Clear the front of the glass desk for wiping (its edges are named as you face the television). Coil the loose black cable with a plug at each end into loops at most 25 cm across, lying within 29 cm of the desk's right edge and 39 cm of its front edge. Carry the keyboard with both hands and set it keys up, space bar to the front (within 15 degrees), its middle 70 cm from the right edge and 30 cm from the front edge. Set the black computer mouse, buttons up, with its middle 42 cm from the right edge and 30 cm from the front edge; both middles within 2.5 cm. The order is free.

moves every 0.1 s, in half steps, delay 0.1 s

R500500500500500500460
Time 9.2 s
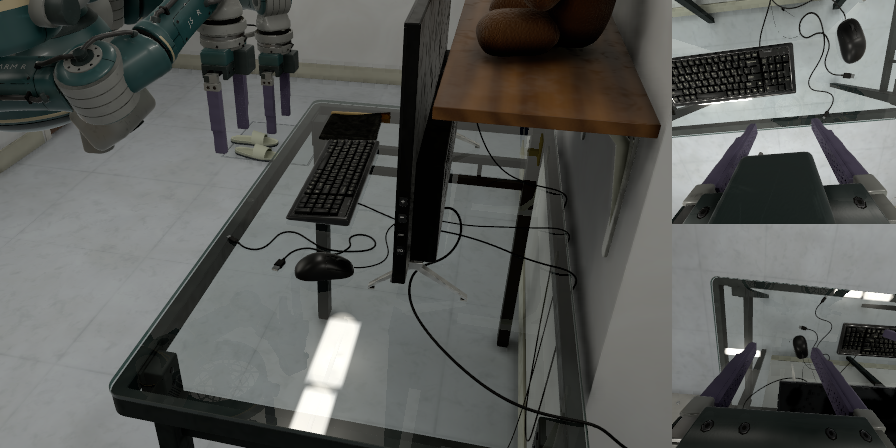C531 R458601480500600500524500597080e426564441 L470624548500600500476500403080e436571592

R500508502500506500460 L505500503500500498500
R503522506502518500460e496502490 L509500507499500494500
R508548511504538499460e496508486 L519500517496502486500
R513574516508562499464e496530488 L530500526492502477500e484498515
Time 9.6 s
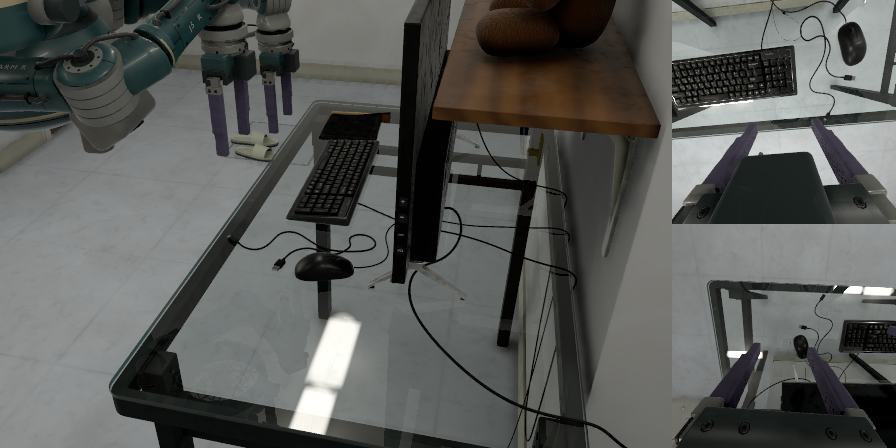C531 R459604481500600501532499595064e426564441 L472624549503600499476500403080e436571592

R516592524510580498500e497550496 L539498532491502469500e459498539
R519596531512592500500 L544498536489502465500
R526592538512598502500 L544496536488504463500
R531588546514600502500 L544496534490504463500
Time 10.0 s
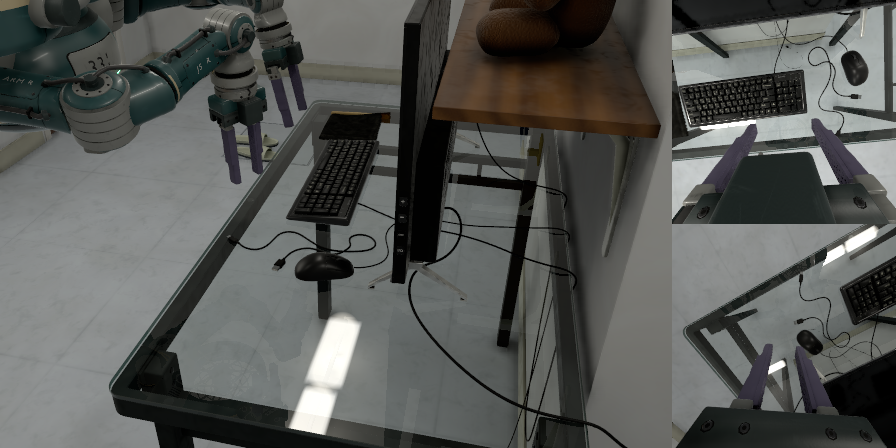C531 R462623486502600507579494562032e425573440 L480624556524597493474499403080e428570599

R534580547515600504500 L541496532490502463500
R531574546515598506500 L539496530490502463500
R528564538515590508500 L533494527491502467500
R523552531513574506500 L525494520494504473500
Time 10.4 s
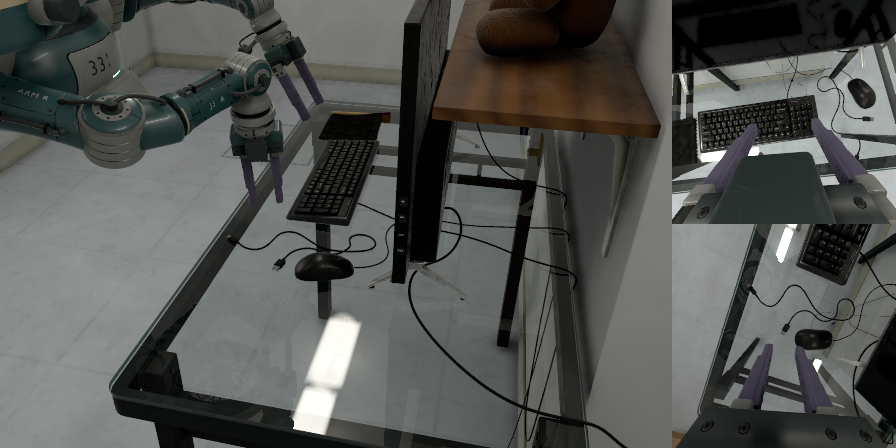C531 R468639495505599514600495497032e425583448 L488623563547587486472499404080e418569606

R518536522509556505500 L521496515495502479500
R510522515507536503500 L514498510496500486500
R507512509504520501500 L507498505497500492500
hold
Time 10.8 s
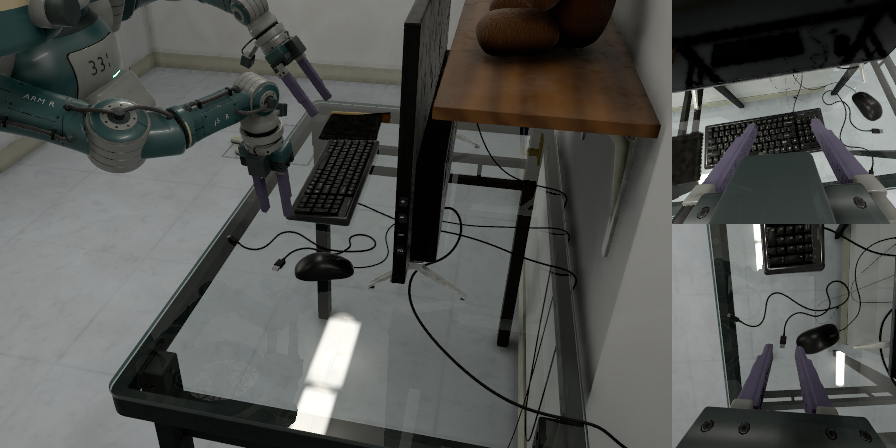C531 R471646499507598518592500462032e424587454 L491623566558579482471500404080e412568608

hold
hold
hold
R500504500 L500506500
R500516500e501510496 L500518500e500516500
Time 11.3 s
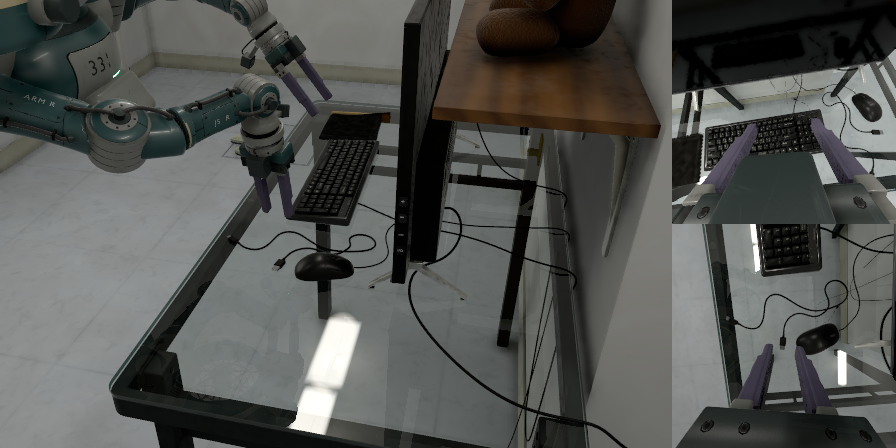C531 R472646500508598518592500460032e424587454 L492622566559579482471500404080e412567609

R500532500e501528496 L500534500e500534500
R500546498e500544498 L500546500e500546500
R498556500e498550502 L500556500e502548500
R498556500e498550502 L500554500e502546500
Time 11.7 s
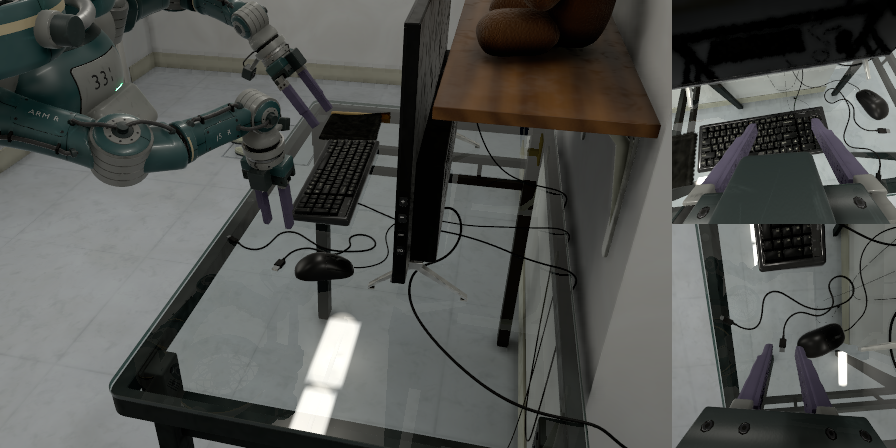C531 R472654500508598518592500460032e424593454 L492630566559579482471500404080e412573609

R500546500e500546500 L500546500e500544500
R502540500e500542500 L500542500e500544500
R502542500e500542500 L500542500e500544500
R500542500e500542500 L500542500e500544500
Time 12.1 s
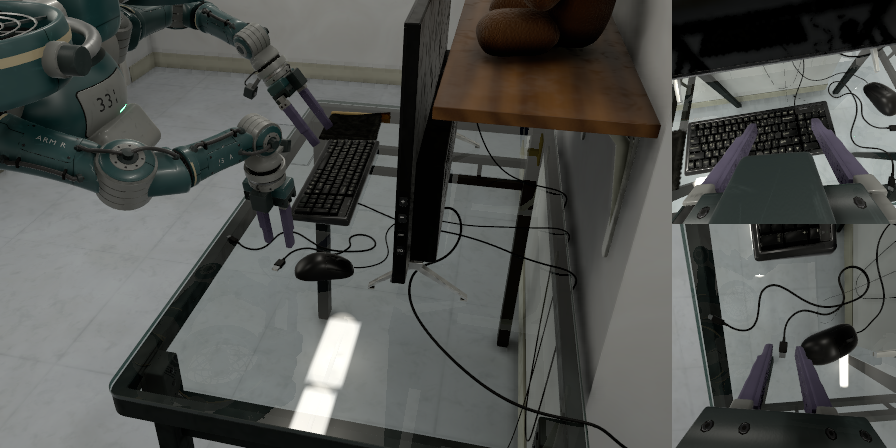C531 R472663500508598518592500460032e424602454 L492640566559579482471500404080e412582608

R500538500e502542498 L500538500e500542500
R500526500e502534498 L500526500e498538500
hold
hold
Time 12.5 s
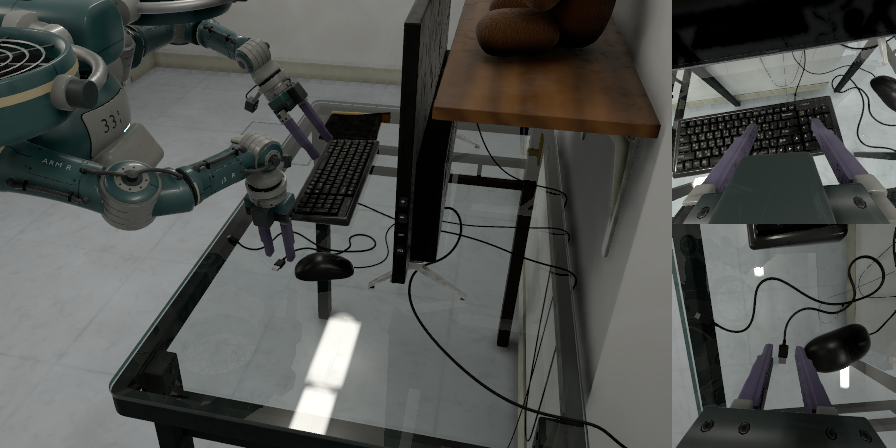C531 R472670500508598518592500460032e424610454 L492647566559579482471500404080e412591609

hold
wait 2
L500502500
R500504498
R499508496498500500500
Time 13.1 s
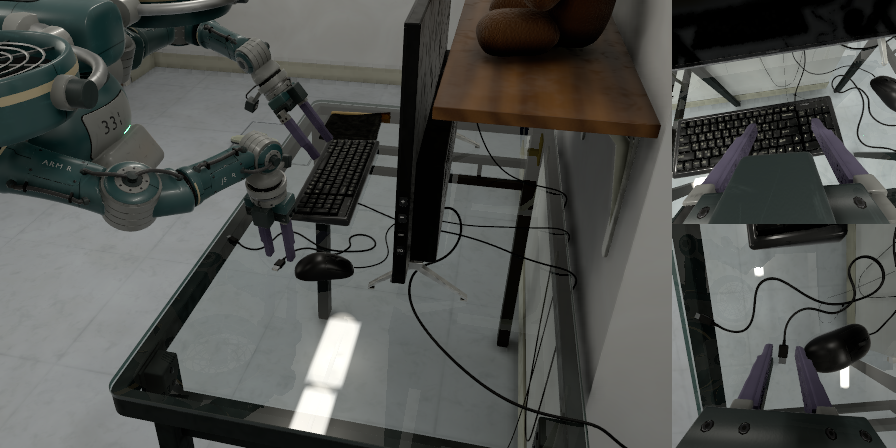C531 R472670500508598518592500460032e424611454 L492647566559579482471500404080e412592609

R499512494
R497512496
R500512498
R500512500
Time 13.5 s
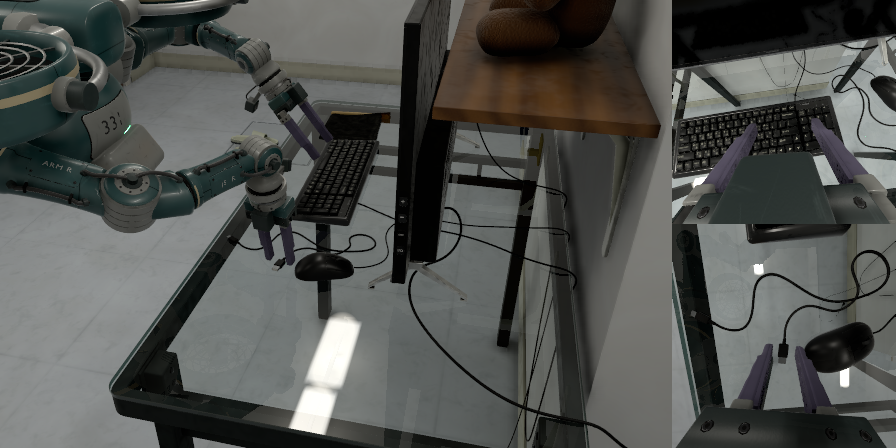C531 R471672499507598517592500461032e424612454 L492647566559579482471500404080e412592609

R500514500
R500514500
R500512500
R500500500
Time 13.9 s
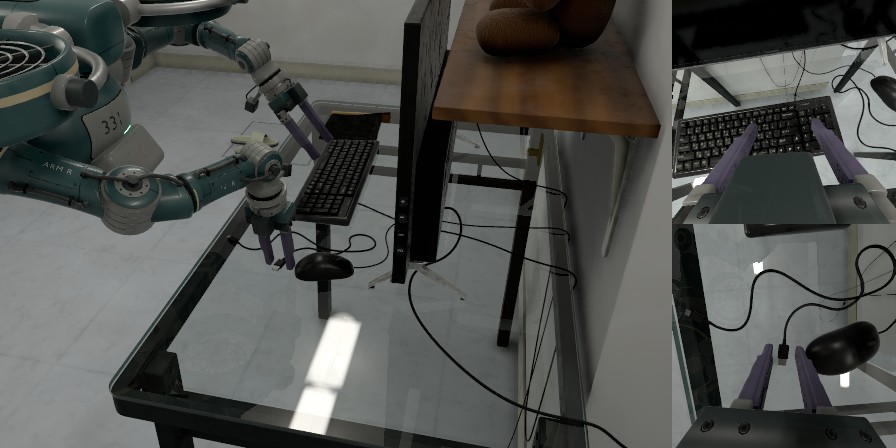C531 R471674499507598517592500460032e423613454 L492647565559579482471500404080e412592609

hold
hold
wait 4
R500500500500500500468
hold
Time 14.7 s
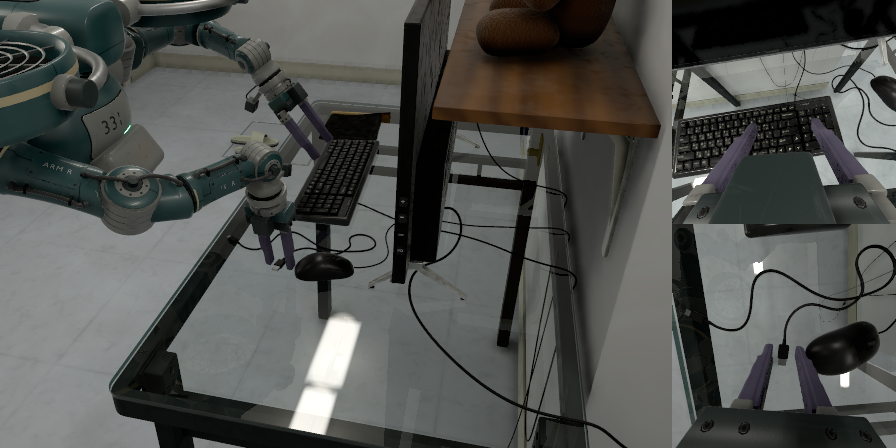C531 R471674499507598517592500460032e423613454 L492647566559579482471500404080e412592609

hold
hold
hold
hold
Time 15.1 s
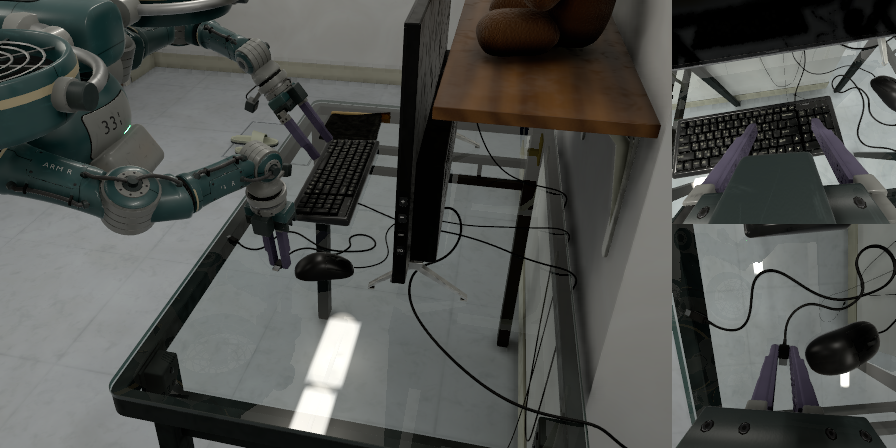C531 R471674499507598517592500460014e423613454 L492647566559579482471500404080e412592609

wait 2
R500492486492496501500
R499484466484494502500
R496480436485502506500
R492484410487514510500
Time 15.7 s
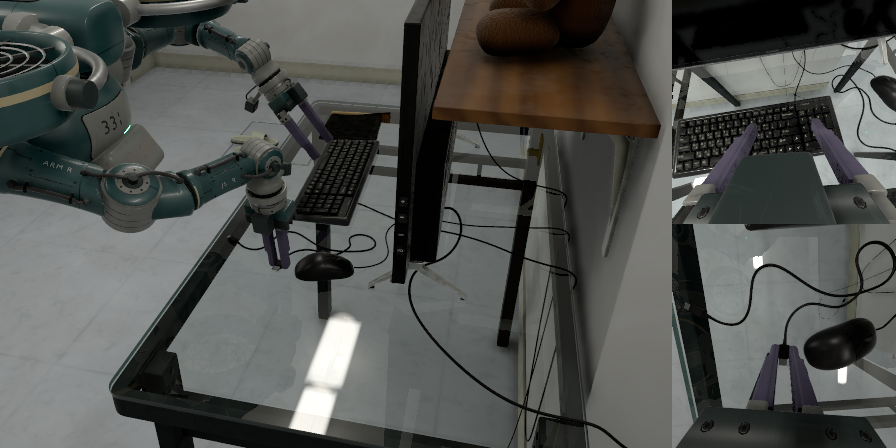C531 R471673496506599512593499463014e424611454 L492647566559579482471500404080e412592609

R484488387490522514500
R479492376490524514500
R467494369491520509500e473498407
R456496371492510503500
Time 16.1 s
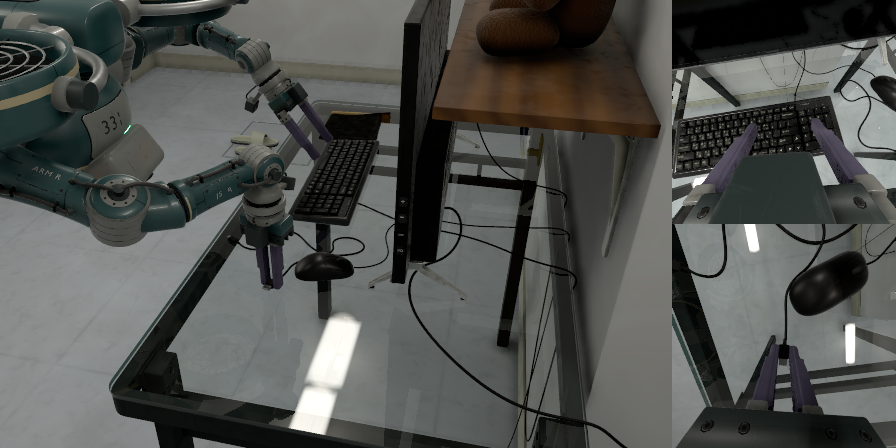C531 R469670475500600505587502451014e422611441 L492647566559579482471500404080e412592609

R446494375494486499500
R440494386496462499500
R439496394496442499500
R440500400498428500500
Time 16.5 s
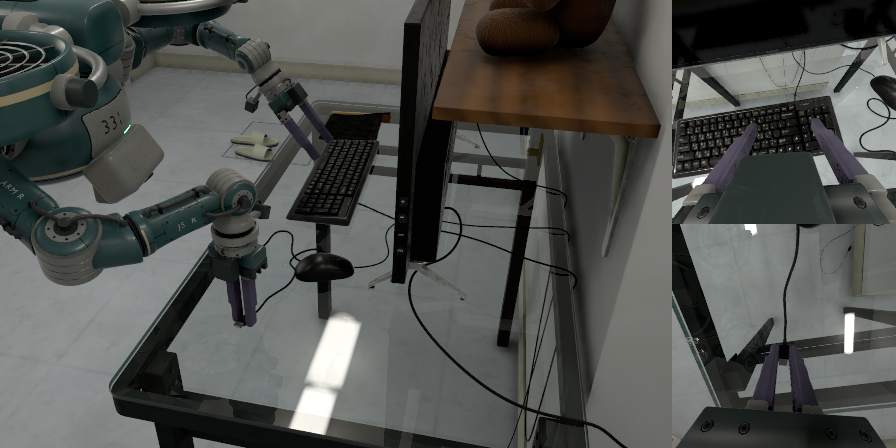C531 R459668449500600501591500458014e412611420 L492647566559579482471500404080e412591609

R447500407500418502500
R458500413500412502500
R473500419498408502500
R486500425498406500500e470480476
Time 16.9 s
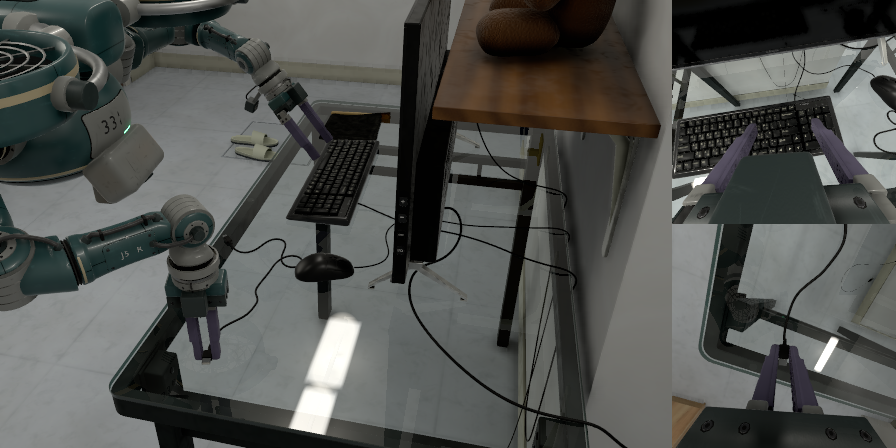C531 R448668430500600500599500511014e398608406 L492647565559579482471500404080e412591609

R501500431500402500500e483478484
R512500435500400500500
R523500440500400500500
R530500447498400500500
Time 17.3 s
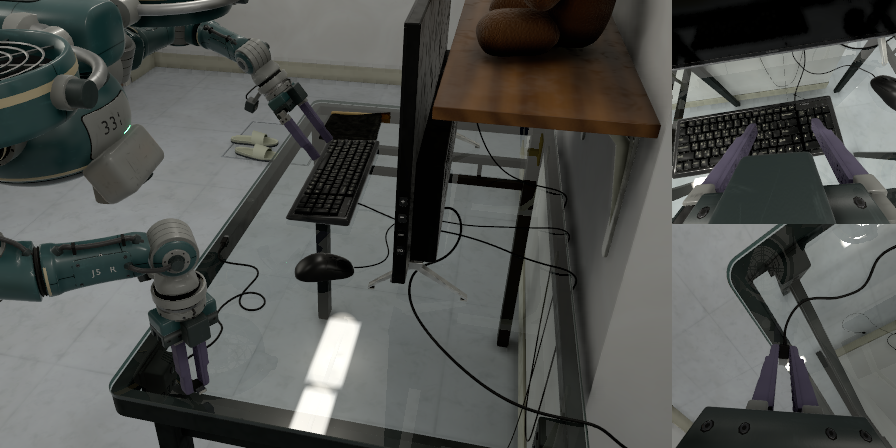C531 R447668415500600500571500571014e393604403 L492647565559579482471500404080e412592609

R538500460498400500500
R542500471498402498500
R544500481495402495500
R545500487490404489500
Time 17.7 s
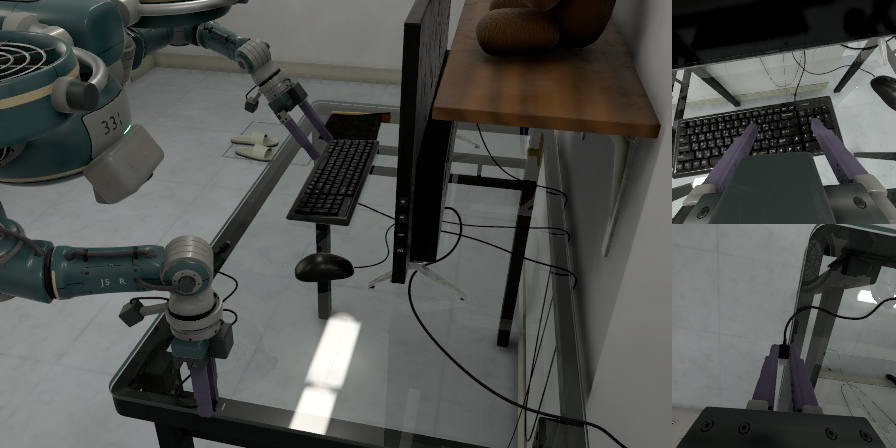C531 R454668407499600500510500600014e399604406 L492647566559579482471500404080e412592609

R545500489488406488500
R545500489486406490500
R541500490485408492500
R539500492483408493500e509490507
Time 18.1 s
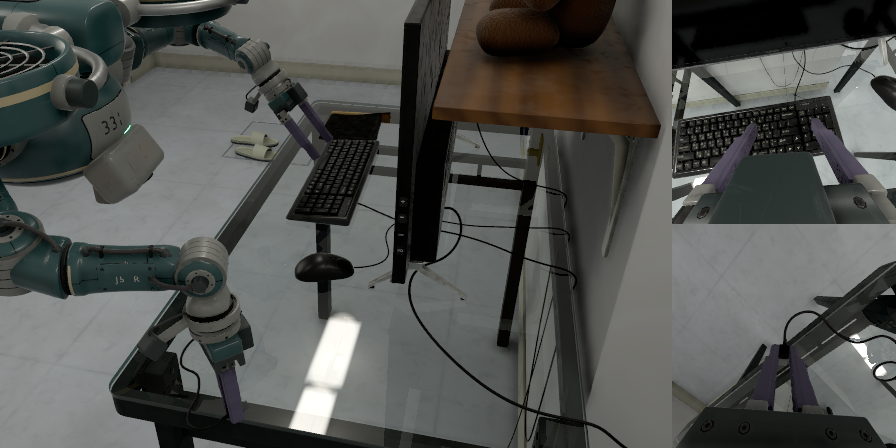C531 R463668404508600495446508584014e403604409 L492647566559579482471500404080e412592609

R538500508483410495500
R539498528486410498500
R538500549486410500500
R533500558486410502500
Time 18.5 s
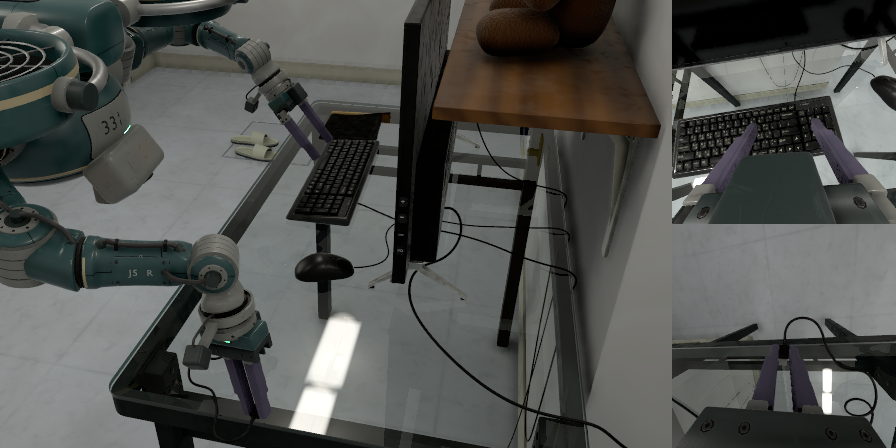C531 R471668406516598492408518534014e406603411 L492647565559579482471500404080e412592609

R526502565486410504500
R519502572489410506500
R512502575489408510500
R504500576490408512500
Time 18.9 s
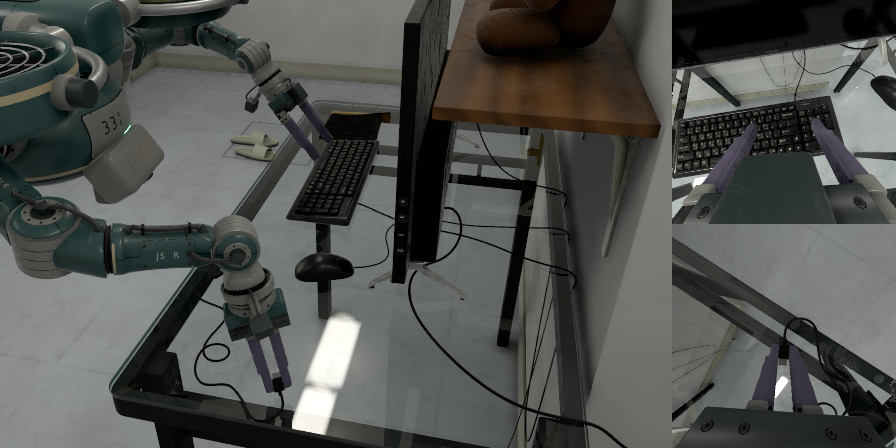C531 R477669419518598494406515471014e411603416 L492647566559579482471500404080e412592609

R493500574492408513500
R481502572494406515500
R470502565497406517500e512494514
R461502561497408519500e510494513
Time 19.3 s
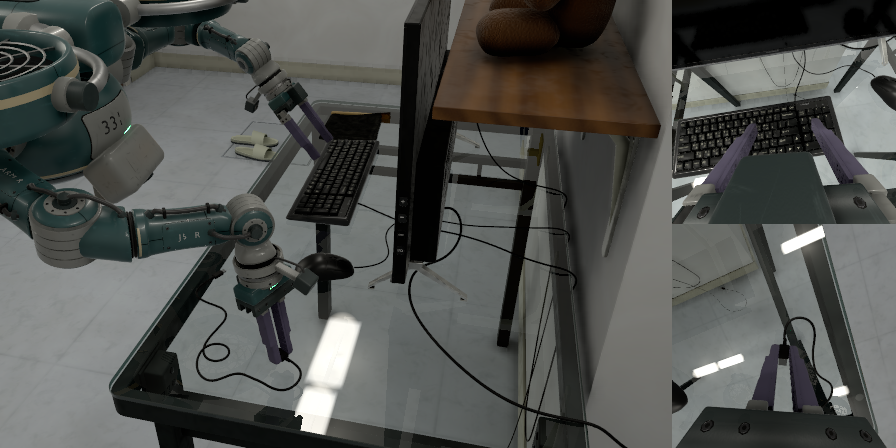C531 R476669434512599497443505418014e415603421 L492647566559579482471500404080e412592609

R450500554499410516500e504494501
R441502548500414514500
R433504537499420508500
R429508527501428504500
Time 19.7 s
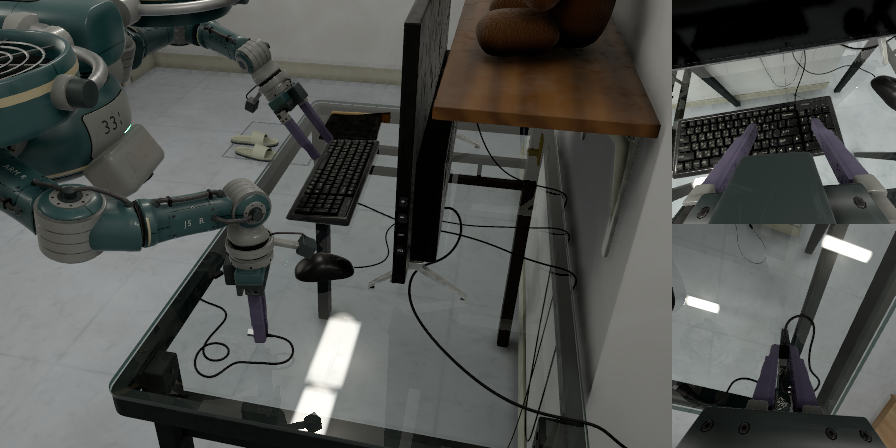C531 R466669445502600500502500400014e416602421 L492647566559579482471500404080e412592609

R430512519500438502500
R437516514500450502500
R453516509500468502500
R469516507502484502500
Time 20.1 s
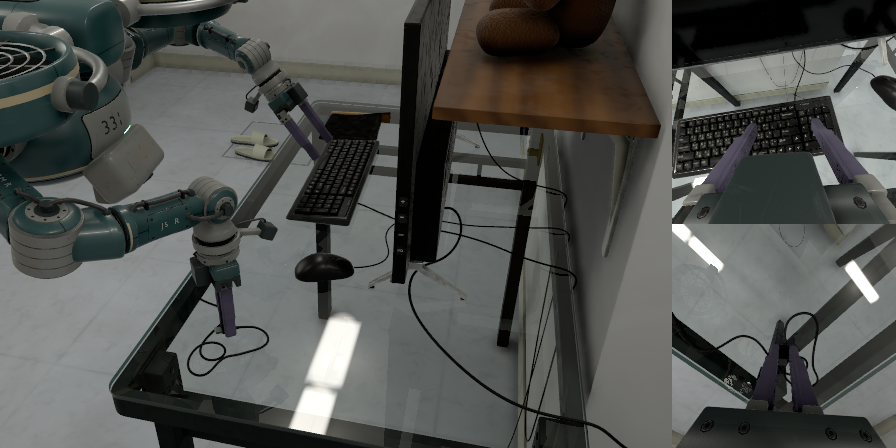C531 R452671450500600499546499411014e410603415 L492647566559579482471500404080e412592609

R484510502502494502500
R494504501500498500500
hold
hold
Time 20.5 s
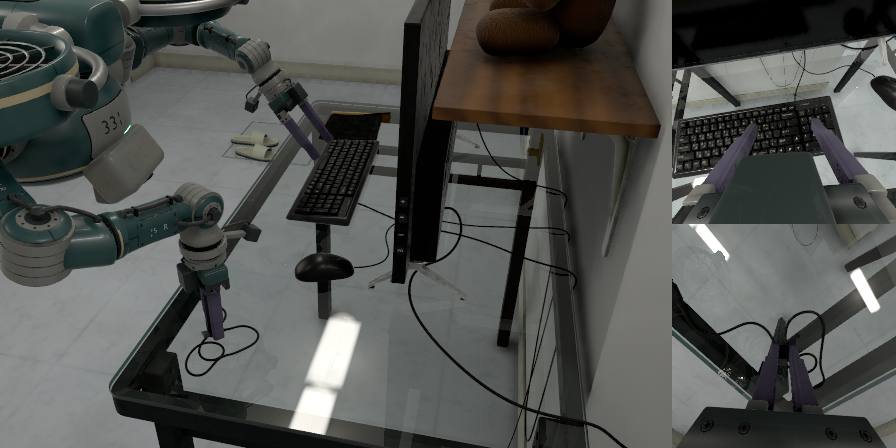C531 R448673451500600500553500415014e408604413 L492647566559579482471500404080e412592609

hold
R500500500500500500518
hold
hold
hold
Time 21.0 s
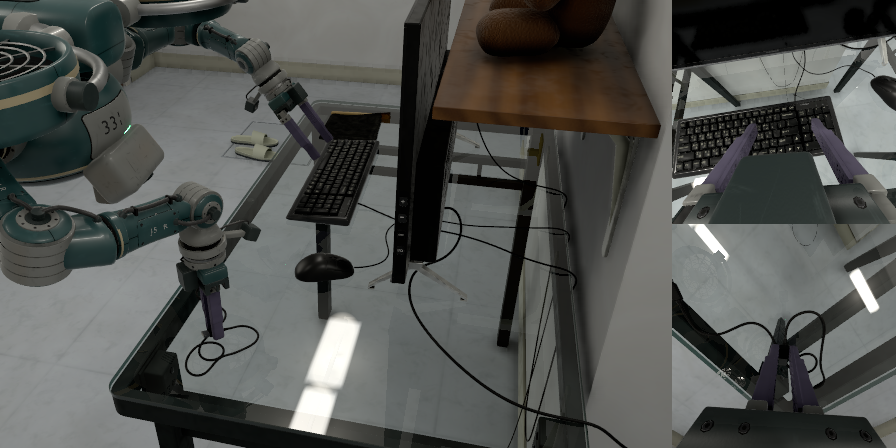C531 R448673451500600500553500415019e408604413 L492647566559579482471500404080e412592609

hold
hold
R502494500
R502480498500498500500
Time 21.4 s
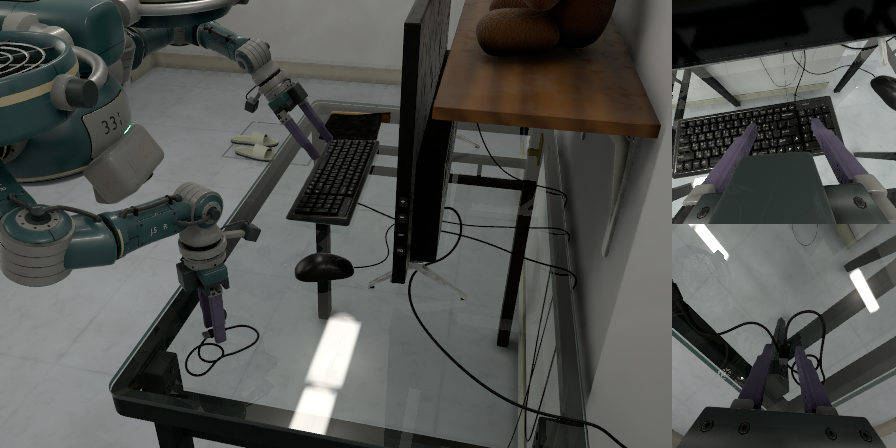C531 R448673451500600500553500415032e408604413 L492647566559579482471500404080e412592609

R500462514500494500500
R494446541500490500500
R491452572500486500500
R490474591500484502500
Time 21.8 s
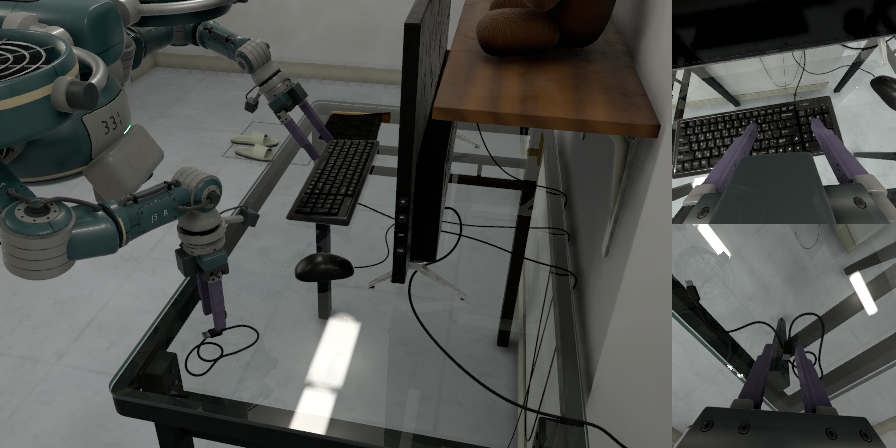C531 R448666454500600500556500417032e410601414 L492647565559579482471500404080e412592609

R488494603500484502500e548496561
R488500607500484500500
R488504603500484500500
R489510595500484500500
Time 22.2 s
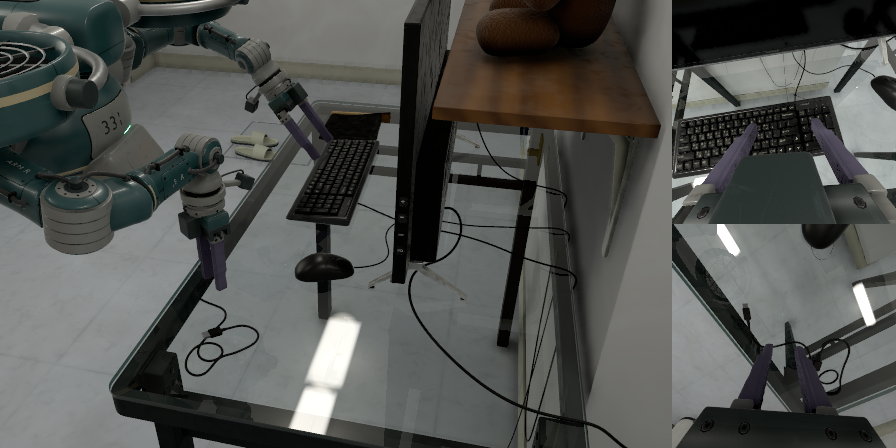C531 R446663474500600500565500424032e419600426 L492647566559579482471500404080e412592609

R492518576502484500500
R494528552502486500500
R496530527500490500500
R500526510500494500500
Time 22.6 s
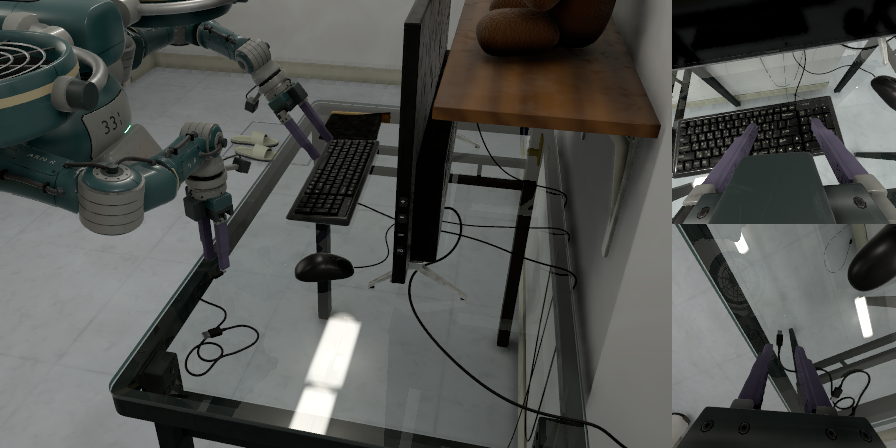C531 R444666490500600500573500432032e424603438 L492647566559579482471500404080e412592609

R500516502
hold
hold
hold
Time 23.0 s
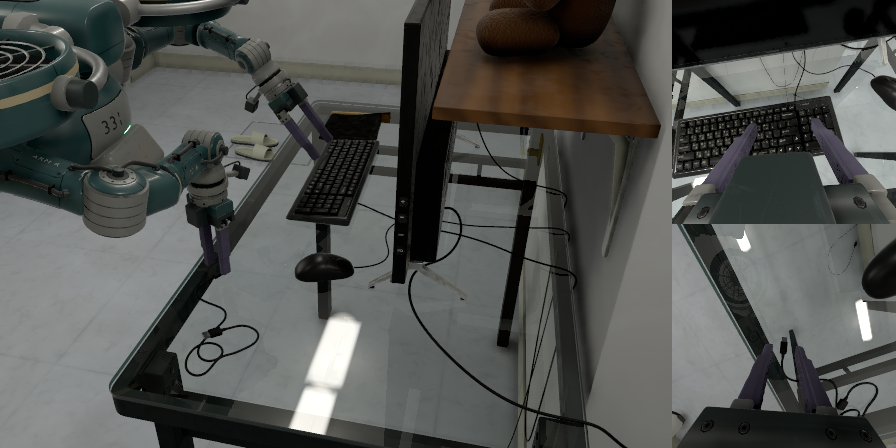C531 R443670491500600499575500434032e424605440 L492647566559579482471500404080e412592609

R502510500500496500500
R500520500500492500500
R500522500
R500516500
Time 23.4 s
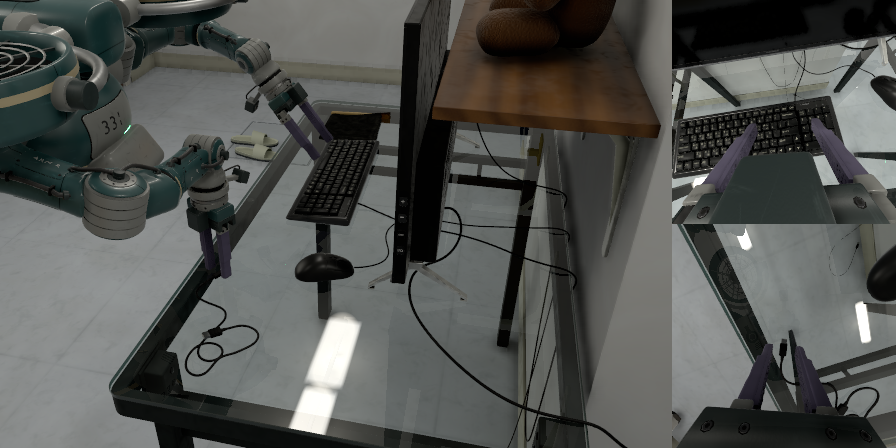C531 R444673491500600499577500436032e424606440 L492647566559579482471500404080e412592609

hold
hold
R500500500
R500500500500500500468
hold
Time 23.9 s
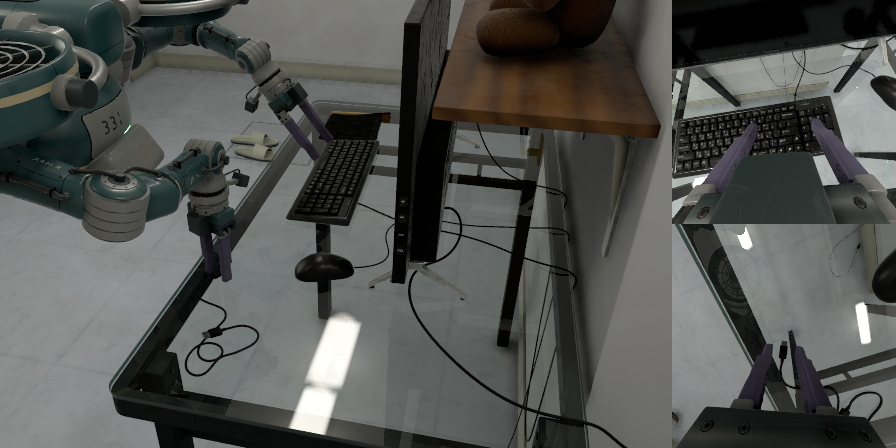C531 R444674491500600500577500436032e423607440 L492647566559579482471500404080e412592609

hold
hold
hold
hold
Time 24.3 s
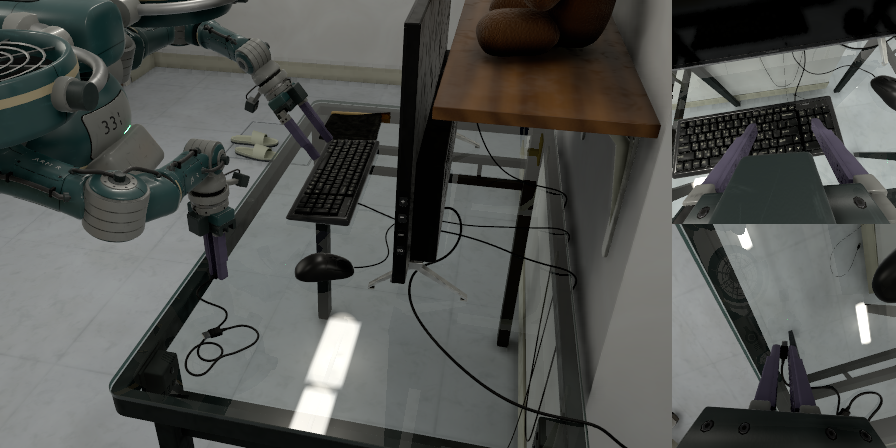C531 R444674491500600500577500436011e423607440 L492647566559579482471500404080e412592609

hold
hold
R510492496500512500500
R523484492500526500500
R542482485500548500500
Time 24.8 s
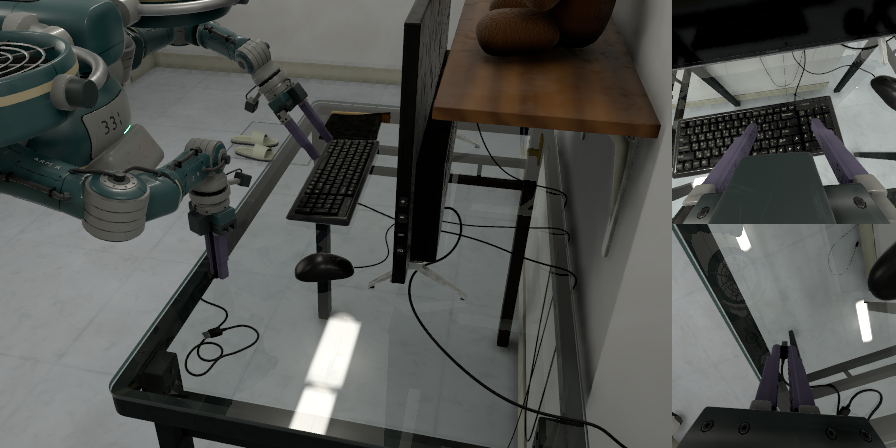C531 R445673491500600500573500432010e423607440 L492647566559579482471500404080e412592609

R555484479500566500500
R571486475500584498500
R579488472499594496500
R581490471503602493500
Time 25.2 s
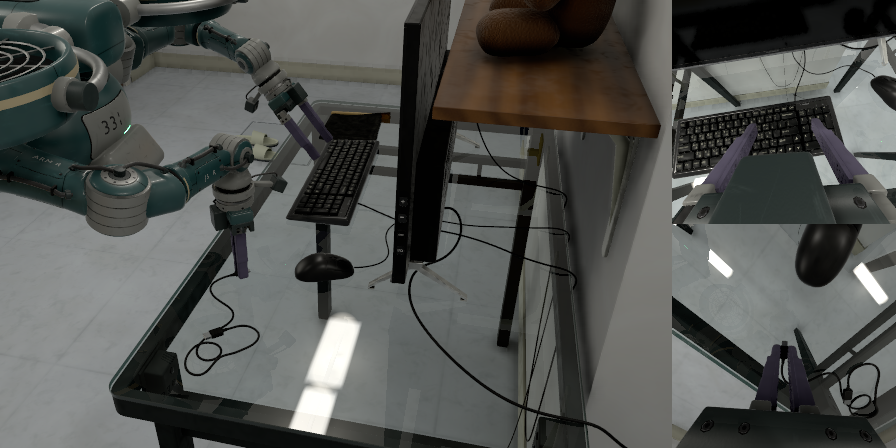C531 R457670486499600500532500405010e424605441 L492647566559579482471500404080e412592609

R579490473506604487500
R575490474507604483500
R571490473511602480500e501494496
R562494472513600482500
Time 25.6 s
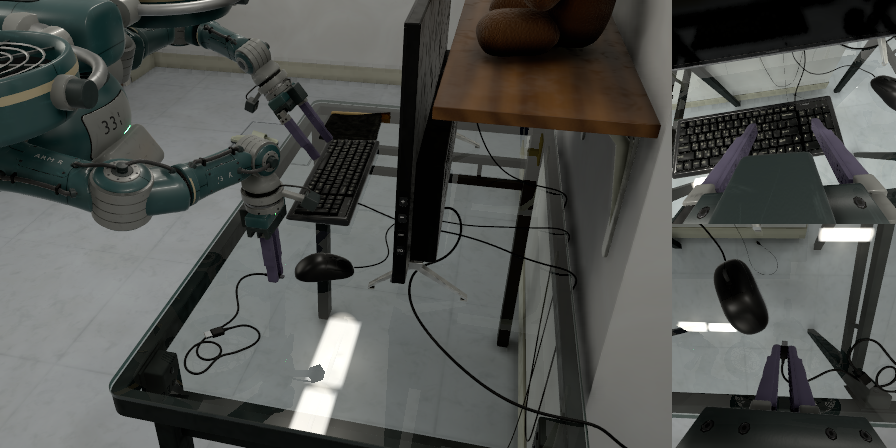C531 R473668481508600502461505408010e425605444 L492647566559579482471500404080e412592609

R556496469516598483500
R547500466518598487500
R538500460519596489500
R529500453519598493500
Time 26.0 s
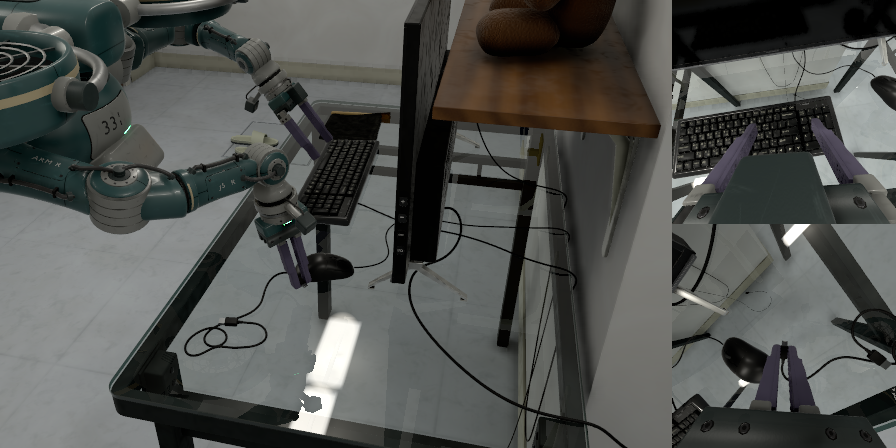C531 R483667474521598503412520456010e425605443 L492647566559579482471500404080e412592609

R522498446521598495500
R513500441520598499500
R503500439520596501500e491500471
R494500436519594503500
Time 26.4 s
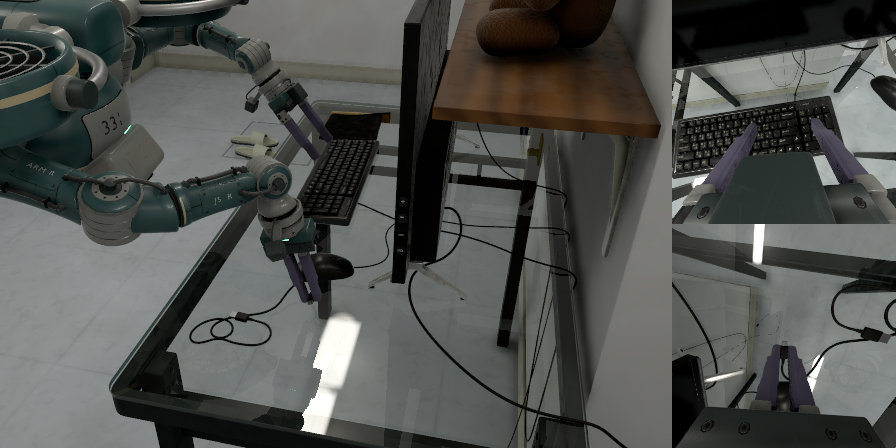C531 R487667463525597501406524524010e423607438 L492647566559579482471500404080e412592609

R486498435519592505500
R480500438517590507500
R477500441515590508500
R471500446514586510500
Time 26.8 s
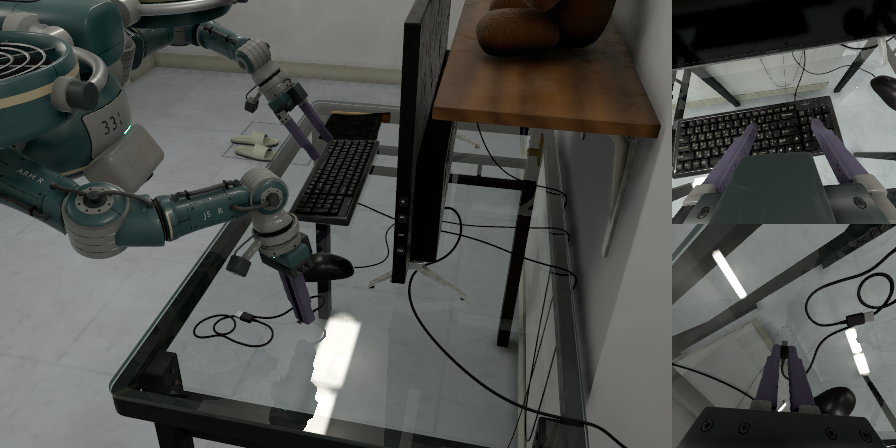C531 R484667450521598499440514579010e420607432 L492647566559579482471500404080e412592609

R466500451514584510500
R459500458512584512500
R454500463512584514500
R451500469510586515500e484500474
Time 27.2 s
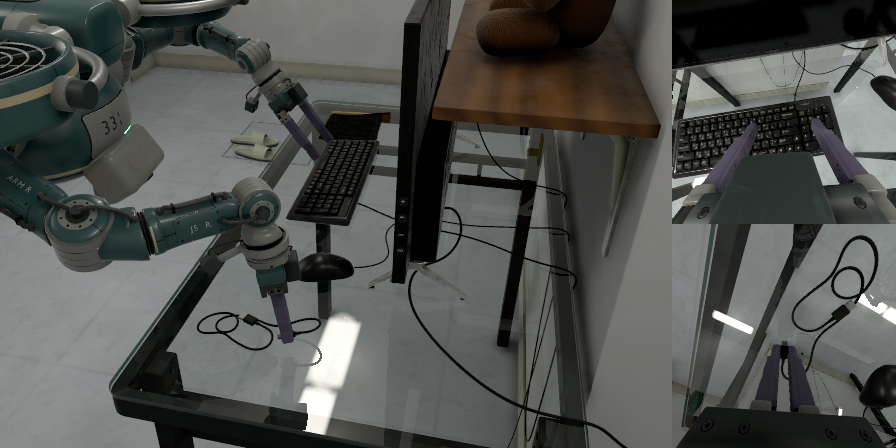C531 R477667440512599498495503600010e417608426 L492647566559579482471500404080e412592609

R449498474508588515500
R450498479506592513500
R449500486506594511500
R448502492503592506500
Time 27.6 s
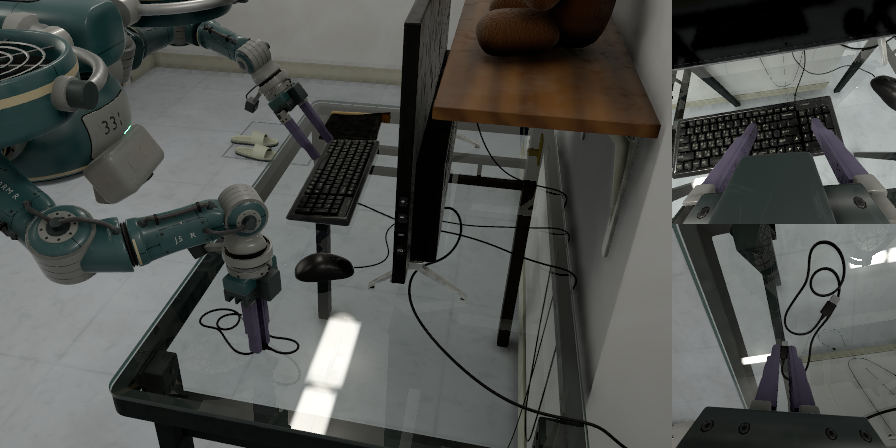C531 R467667435502600499555500584010e413609421 L492647566559579482471500404080e412592609

R449502498500592502500
R452502501500590500500
R454502505500586502500
R459502506502580502500e471512480
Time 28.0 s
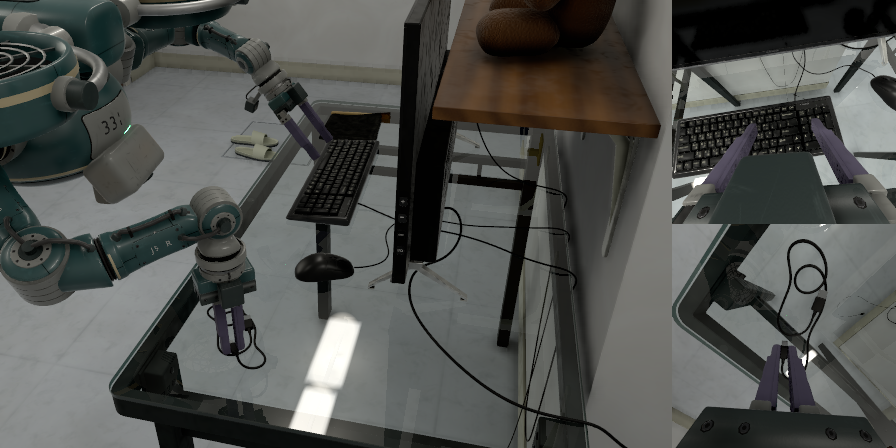C531 R457667435500600499594500535010e406613415 L492647566559579482471500404080e412592609

R461502508500572500500e473510484
R465502510500564500500e476510488
R470504513500556500500
R472504516500546500500
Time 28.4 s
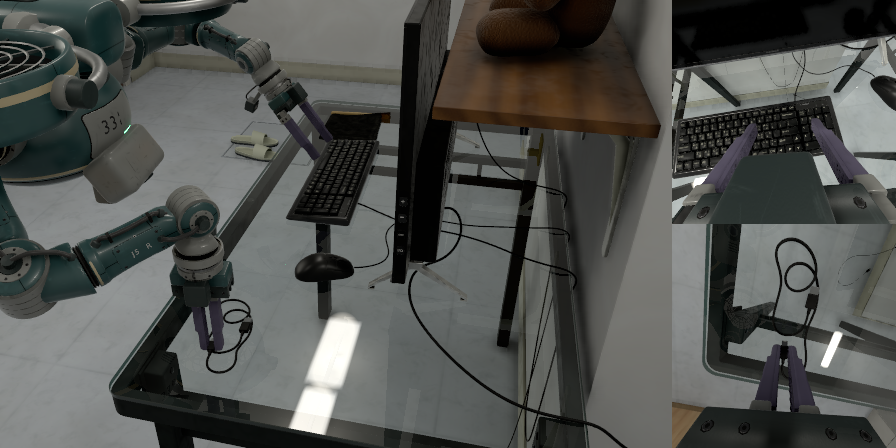C531 R449667437500600499599500487010e401616412 L492647566559579482471500404080e412591609

R475502520500538500500
R477502524500532500500
R478504528500524502500
R478506530
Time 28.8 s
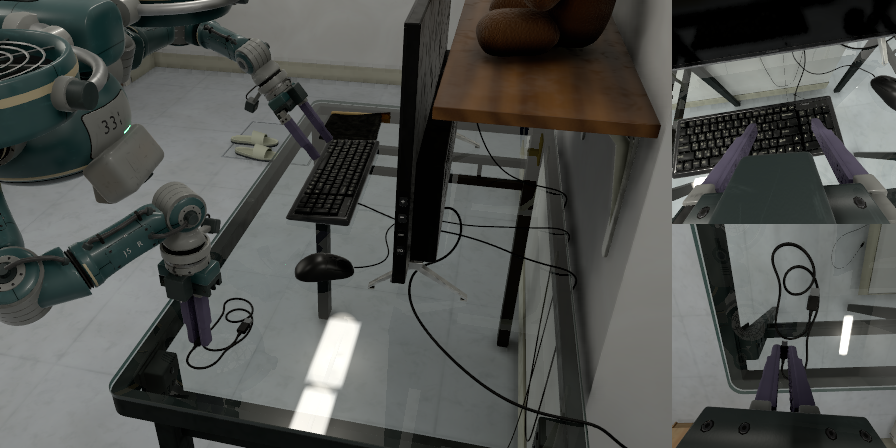C531 R444668441500600499593499462010e398619412 L492647566559579482471500404080e412591609

R481508531
R485510531502494500500
R488514528502490500500
R491516520500490500500
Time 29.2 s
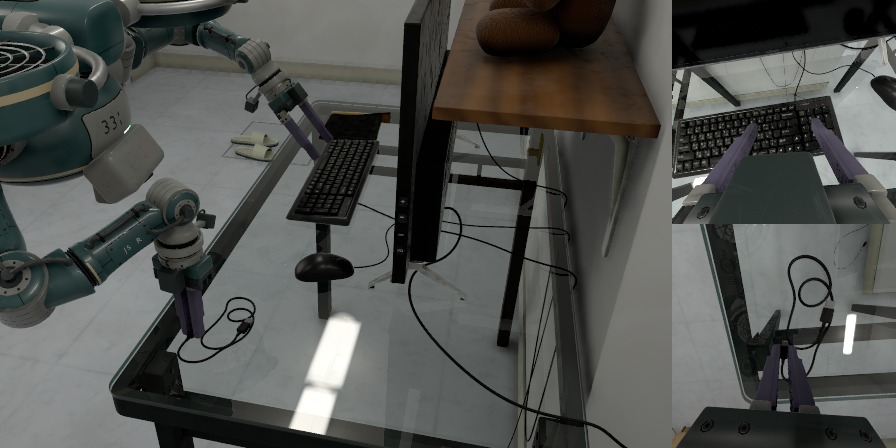C531 R440670447500600500592500461010e398621413 L492647566559579482471500404080e412591609

R494514513500492500500
R495510507
R498504502
hold
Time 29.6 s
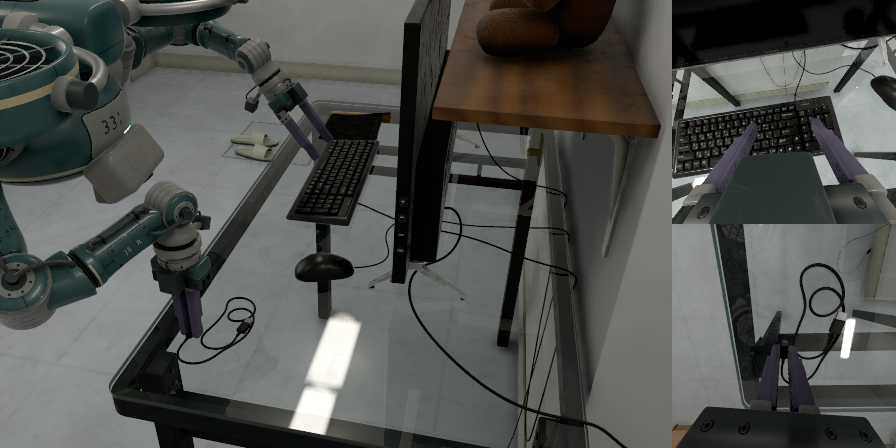C531 R439672450500600500594500466010e398623414 L492647566559579482471500404080e412591609

hold
hold
hold
hold
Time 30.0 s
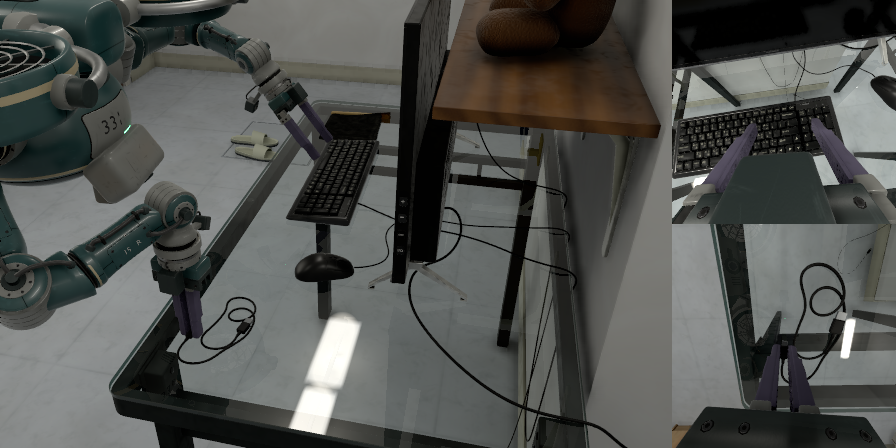C531 R439672449500600500594500466010e398623414 L492647566559579482471500404080e412591609

hold
R500500500500500500522 L500502486500498500500
L497504466500496502500
R502494500502498498500 L496510434501494504500
R502486502503496493500 L494512410501490506500
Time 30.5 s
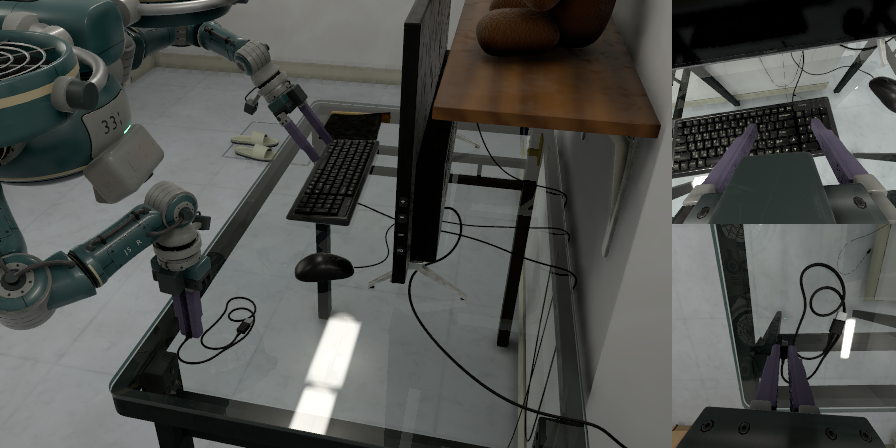C531 R439672450500600500594500466010e398623414 L491647563559579483472500404080e414592608

R504472501506494485500 L494514396499486506500
R504462501509492478500 L493514392499486506500
R507454503512490474500 L491516390501486506500
R511454504512490472500 L491516392501484506500
